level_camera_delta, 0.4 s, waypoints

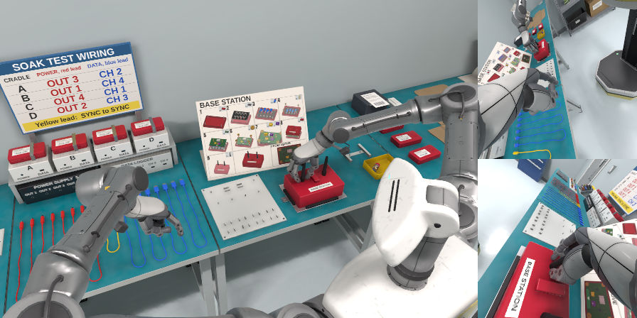R 213 916 983, 0 100 1, -99 0 -14, 18, tips 16 34 134, 26 68 136, 6 67 135, -11 44 71. L -225 767 598, -12 99 -8, -80 -14 -59, 0, tips 27 -85 102, 31 -119 131, 6 -44 70, -11 -41 63. Base. Camera 998, -1 65 76, 100 1 0

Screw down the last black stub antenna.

R501500499499412499501t500500500i500500500m501500500r500500500 L501500501500500500500t500500500i500500500m501500499r500501501 B500500500
